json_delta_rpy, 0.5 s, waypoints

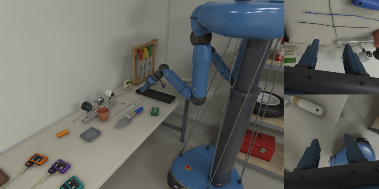R 434 -207 143, 34 1 -94, -47 -86 -18, 52. L 416 382 130, 37 52 -77, -52 80 29, 52. Base. Camera -664 994 779, 76 -42 -49, -49 -87 -1

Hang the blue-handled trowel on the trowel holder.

{"right": {"position": {"x": 0.3, "y": 0.0, "z": -0.1}}, "left": {"position": {"x": -57.9, "y": 66.3, "z": -38.9}, "rotation": {"roll": -20.0, "pitch": 1.4, "yaw": 48.0}}}
